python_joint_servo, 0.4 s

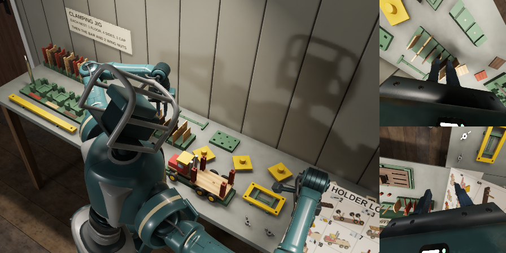R joints 118 76 -94 104 -77 110 -106, 389 -401 1043, 1 0 -100, 69 72 1, 56. L joints 108 78 -92 125 -78 100 -77, 340 319 973, 0 -1 -100, -81 58 0, 16. Torso joints 324. Base. Camera -234 -693 1983, 43 59 -68, 83 -55 4
right.servo_j([2.059, 1.324, -1.647, 1.812, -1.352, 1.916, -1.853])
right.gripper.move(0.056)
left.servo_j([1.877, 1.362, -1.605, 2.187, -1.355, 1.744, -1.349])
left.gripper.move(0.016)
torso.move(0.324)
base.move(0.000, 0.000, 0.000)

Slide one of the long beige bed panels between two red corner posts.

left.servo_j([1.829, 1.512, -1.584, 2.037, -1.440, 1.777, -1.952])
